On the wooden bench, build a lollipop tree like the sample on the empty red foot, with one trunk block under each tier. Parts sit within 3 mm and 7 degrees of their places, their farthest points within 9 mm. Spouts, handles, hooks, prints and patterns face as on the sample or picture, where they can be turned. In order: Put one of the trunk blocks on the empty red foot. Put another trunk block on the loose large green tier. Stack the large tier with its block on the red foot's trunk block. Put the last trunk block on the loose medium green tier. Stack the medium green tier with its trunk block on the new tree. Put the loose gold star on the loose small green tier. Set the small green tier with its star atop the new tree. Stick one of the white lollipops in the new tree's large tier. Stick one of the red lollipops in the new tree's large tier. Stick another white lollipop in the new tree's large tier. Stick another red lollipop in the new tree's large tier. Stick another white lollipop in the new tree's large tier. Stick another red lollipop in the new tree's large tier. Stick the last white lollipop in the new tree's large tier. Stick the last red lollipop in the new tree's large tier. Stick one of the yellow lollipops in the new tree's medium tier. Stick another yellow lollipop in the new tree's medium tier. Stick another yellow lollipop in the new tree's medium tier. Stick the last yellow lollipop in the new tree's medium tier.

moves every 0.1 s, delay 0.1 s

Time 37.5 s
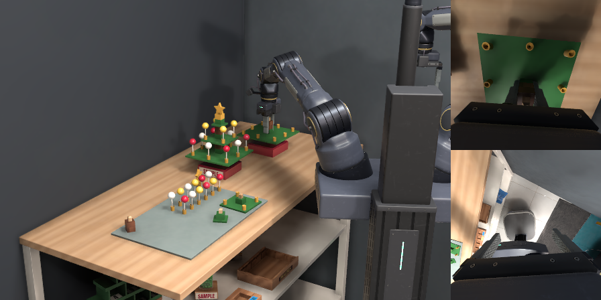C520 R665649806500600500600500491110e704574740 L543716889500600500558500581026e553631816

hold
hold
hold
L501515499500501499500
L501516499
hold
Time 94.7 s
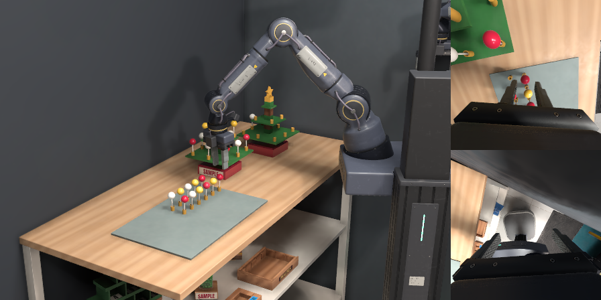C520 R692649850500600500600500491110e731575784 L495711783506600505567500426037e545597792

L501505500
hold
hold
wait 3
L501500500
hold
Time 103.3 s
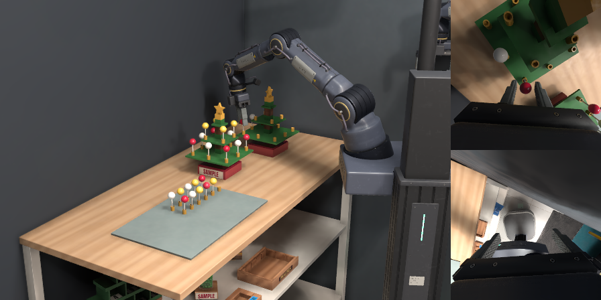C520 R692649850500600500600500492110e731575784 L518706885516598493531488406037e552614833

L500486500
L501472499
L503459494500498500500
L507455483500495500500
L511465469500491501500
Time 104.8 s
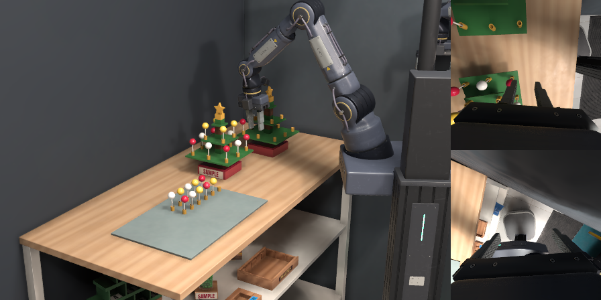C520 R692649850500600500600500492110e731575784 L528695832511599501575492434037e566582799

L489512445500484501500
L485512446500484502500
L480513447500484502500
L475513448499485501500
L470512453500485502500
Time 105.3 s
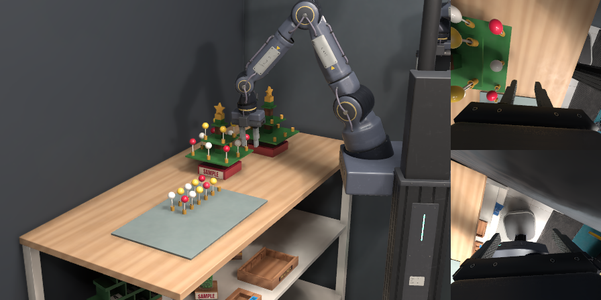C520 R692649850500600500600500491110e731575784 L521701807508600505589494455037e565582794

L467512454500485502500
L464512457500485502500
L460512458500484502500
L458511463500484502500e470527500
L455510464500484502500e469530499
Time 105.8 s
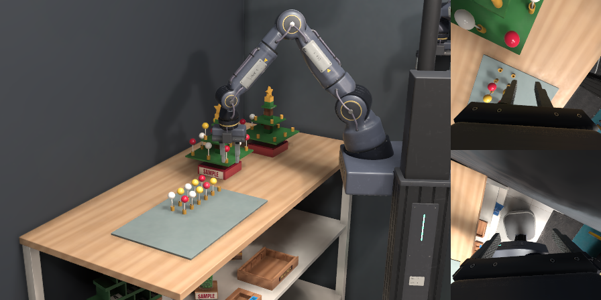C520 R692649850500600500600500492110e731575784 L501708783504600507599497484037e552591794

L455510468500486502500
L452510468500486502500
L454510472500488502500
L456509474500491502500
L466506479500495501500
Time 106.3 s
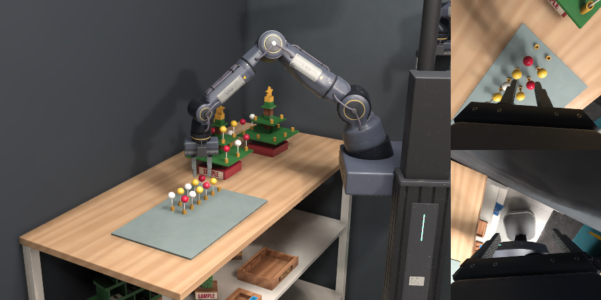C520 R692649850500600500600500492110e731575784 L477713767500600507600499508037e536608791

L477503486
L487502492
hold
hold
hold
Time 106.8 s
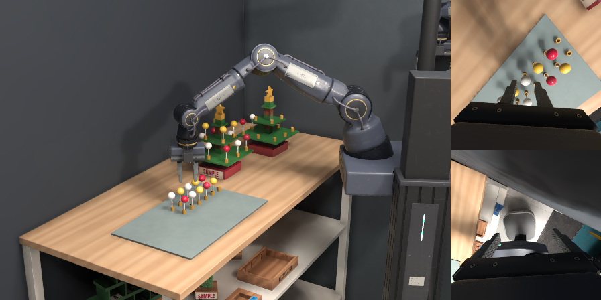C520 R692649850500600500600500491110e731575784 L468715762500600507599500511037e530618787

hold
hold
L501499500
hold
hold
L501500500
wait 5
L500513500
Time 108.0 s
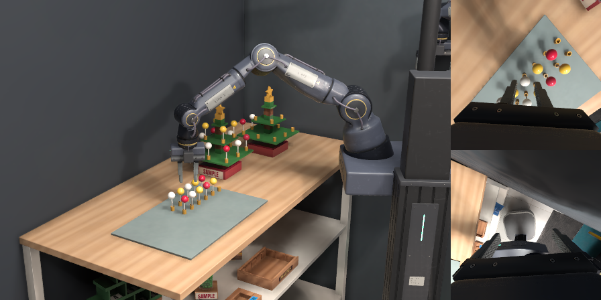C520 R692649850500600500600500492110e731575784 L468716762499600507599500511037e530618787

L500525500500499500500
L500524500
L500512499
hold
hold
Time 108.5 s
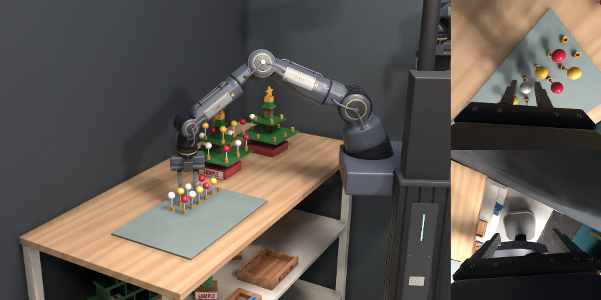C520 R692649850500600500600500492110e731575784 L468724762500600507599500512037e528623786

hold
L501499500500500500484
hold
hold
hold
hold
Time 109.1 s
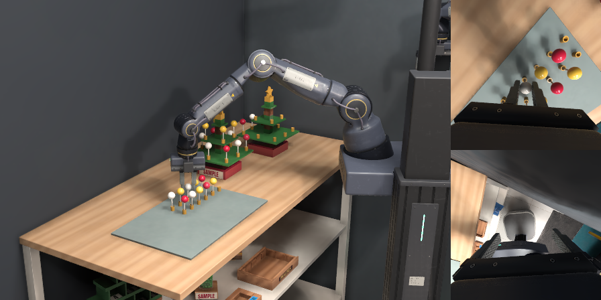C520 R692649850500600500600500491110e731575784 L468724762500600507599500512024e528623786

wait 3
L499493500498500497496
L498486501497500494509
L499480501497500495500
L502476501
L509464503500501499500
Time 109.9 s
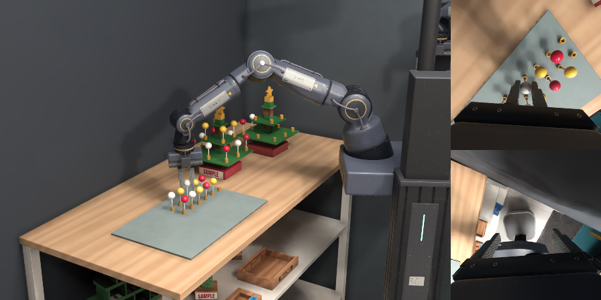C520 R692649850500600500600500491110e731575784 L467720763505600504599494512023e527624788

L519455508500503499500
L532459515500504500500
L543473521500505500500
L551486526500505500500
L554495529500506499500
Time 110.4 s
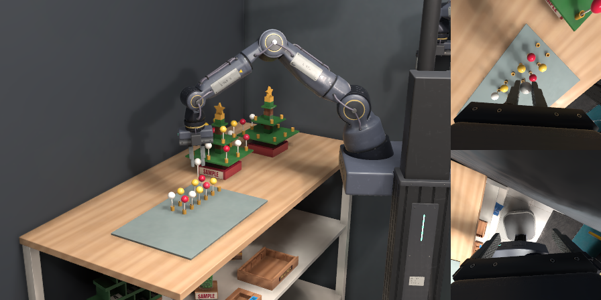C520 R692649850500600500600500491110e731575784 L478702768505600503600494507023e538605792

L553499531500506499500
L550499533500505499500
L547499536500505500500
L545499539500505500500
L543499544501506500500
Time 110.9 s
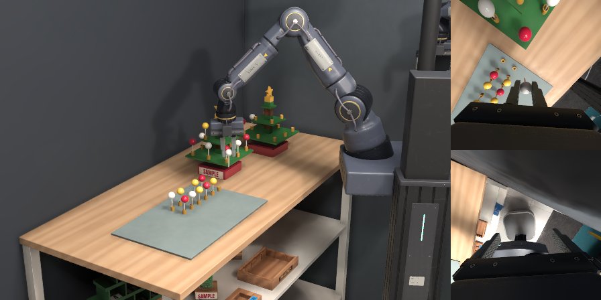C520 R692649850500600500600500492110e731575784 L504701784506600502600494497023e556588796

L539499545501506499500
L535499549500505499500
L530499551500505500500
L527499554500506500500
L523499555501506500500
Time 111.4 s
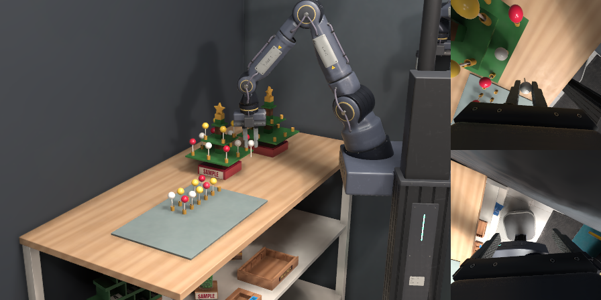C520 R692649850500600500600500492110e731575784 L523701808506600502599494488023e567581795

L518500557500505500500
L512499557500505500500e499506524
L509499559500505500500
L506499559501505500500
L502500560501505500500
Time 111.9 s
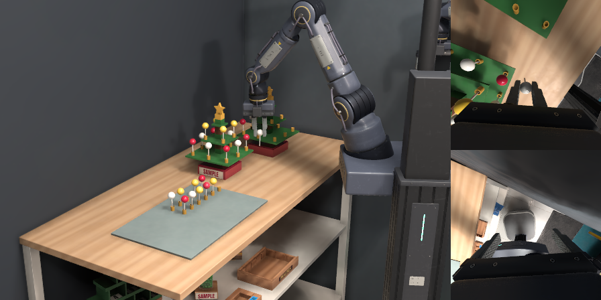C520 R692649850500600500600500492110e731575784 L532701838506600501597494478023e568583805

L499499559501505500500
L498499555501504500500
L497499549501503500500
L498499536
L499499523
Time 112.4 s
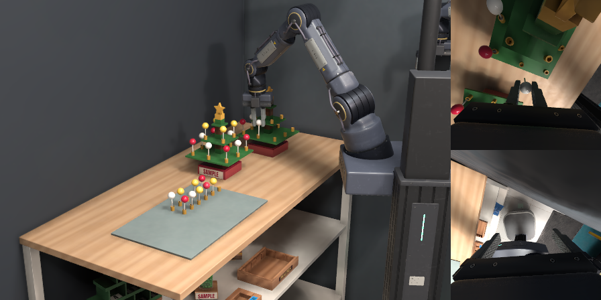C520 R692649850500600500600500491110e731575784 L532701867507600501595494471023e566591820

L500499510
L500499502500500500500
hold
hold
L501499499
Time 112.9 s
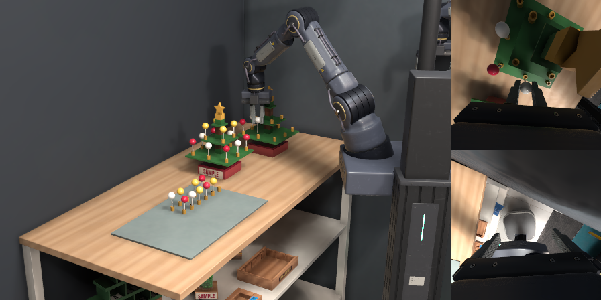C520 R692649850500600500600500492110e731575784 L531701873507600501595494470023e565594824

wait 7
L500499498
hold
hold
hold
hold
hold
hold
L502499499501500500500
L503501499
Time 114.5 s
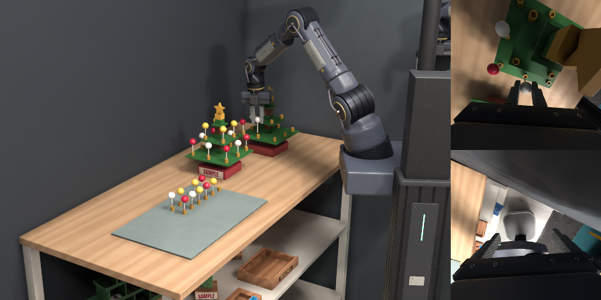C520 R692649850500600500600500492110e731575784 L531701873507600501595494470023e565594824

L503502499501500501500
L502504499
L501507499
L500509498500500499500
L499509499498500497500
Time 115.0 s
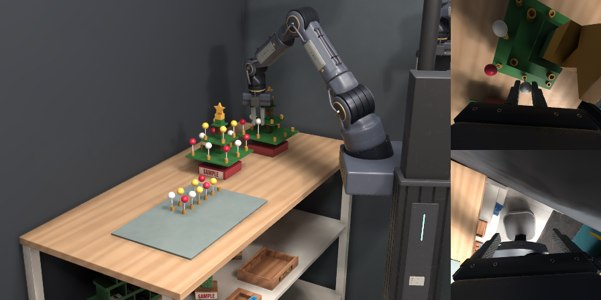C520 R692649850500600500600500491110e731575784 L532703873506600502595495470023e565594824

L498506500497500494500
L499503500
L500501499499500498500
hold
hold
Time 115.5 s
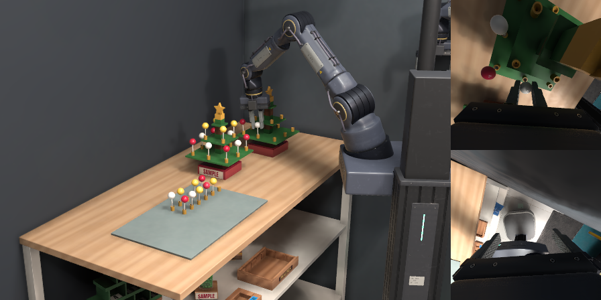C520 R692649850500600500600500491110e731575784 L531707873512599498595488470023e562598827

hold
L500499499500500500514
hold
hold
L501499499
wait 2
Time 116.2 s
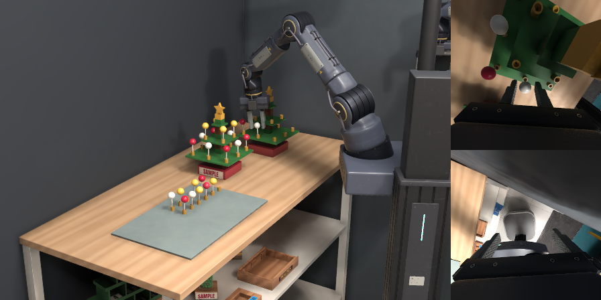C520 R692649850500600500600500491110e731575784 L531707873512599498595488470037e562598827

L500494499
L499486500
L500479494
L503476484
L506480469500498501500
L508488455501496501500
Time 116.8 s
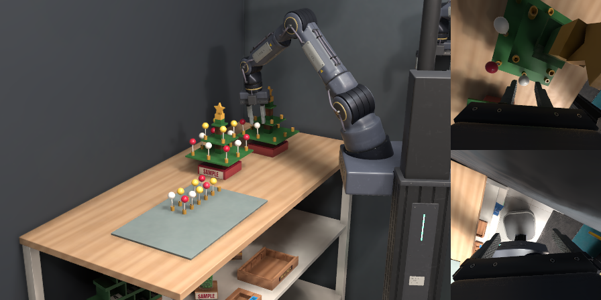C520 R692649850500600500600500492110e731575784 L531700871512599498595488470037e564594823

L510497445501495501500
L509502441501494501500
L506505442500494502500
L502506442500494502500
L497506443500494502500
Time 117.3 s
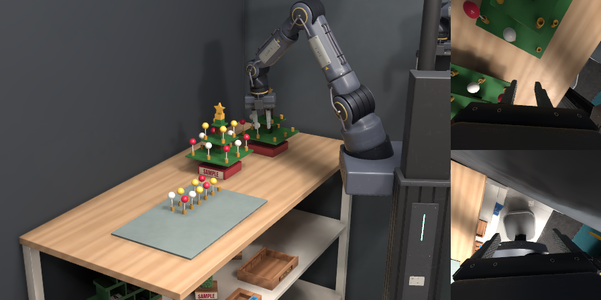C520 R692649850500600500600500492110e731575784 L535698845510600501597491479037e568583806

L492506444501494502500
L486506443501493502500
L480506446501494501500
L474507448500494502500
L469507452500494502500
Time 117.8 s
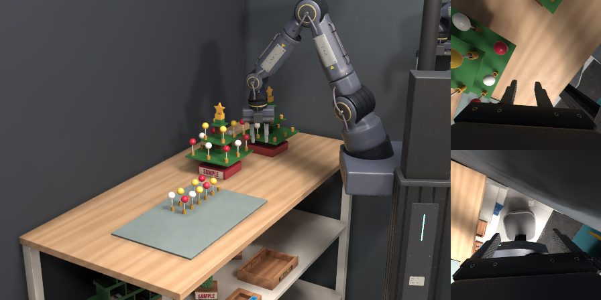C520 R692649850500600500600500491110e731575784 L529702816506600504599494490037e568580796

L463506456501493502500
L458506459501494502500
L455507463501494502500
L453506469501494502500
L450506472501494502500
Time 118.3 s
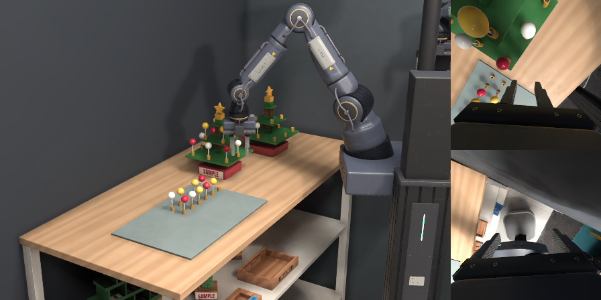C520 R692649850500600500600500491110e731575784 L509706795503600505600497500037e558587797

L448506474500494502500
L451509477500494502500
L455514479500496502500e470533499
L467516485501498502500e475530499
L481516491e483522499
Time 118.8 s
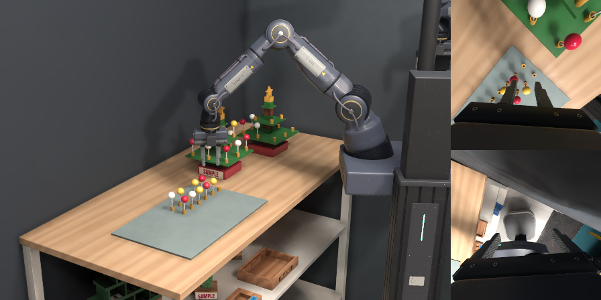C520 R692649850500600500600500492110e731575784 L486709783500600506600499510037e542602797

L493510496500499501500e492511498
L499504499
hold
hold
hold
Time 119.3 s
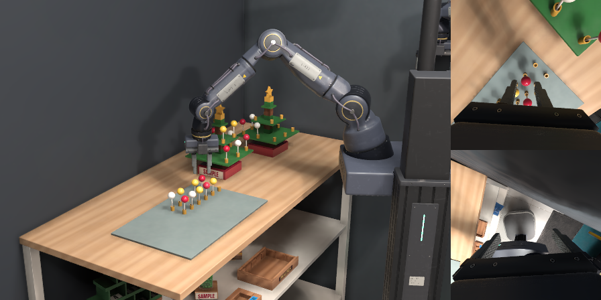C520 R692649850500600500600500491110e731575784 L479715780499600507599500512037e537608796

hold
L501499500
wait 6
L501514500
L501526499
L501526499
L501512499500500500500
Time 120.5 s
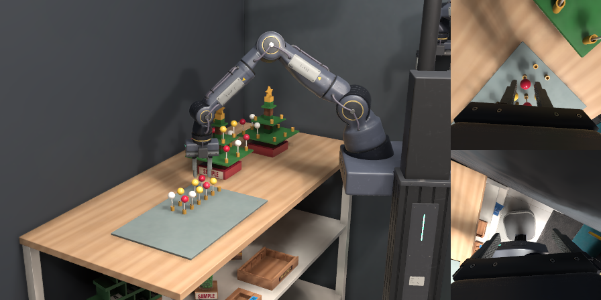C520 R692649850500600500600500491110e731575784 L479721781499600507599500511037e535611797

hold
L501500500
L501499500500500500484
hold
L501499499
